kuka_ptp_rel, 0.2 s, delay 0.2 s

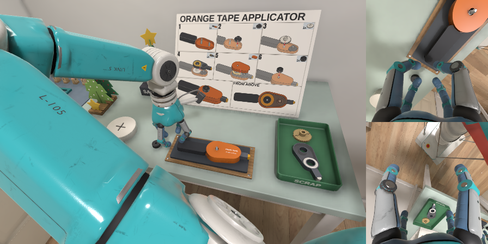R joints 108 21 -68 107 106 -90 19, 286 43 151, 0 0 -100, 0 100 0, 126, tips 0 -73 123, 72 0 123, 0 72 123, -72 0 123. L joints 34 124 -54 121 -69 60 -73, 283 532 56, -1 0 -100, 12 -99 0, 37, tips 0 26 122, 25 0 122, 0 -25 122, -25 0 122. Torso joints 352. Camera 17 249 465, 55 49 -68, 57 -81 -12

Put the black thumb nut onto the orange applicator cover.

L: PTP_REL {A1 -0.86, A2 0.55, A3 -1.78, A4 -2.88, A5 1.63, A6 -0.69, A7 1.28}
L: GRIP(39.4)
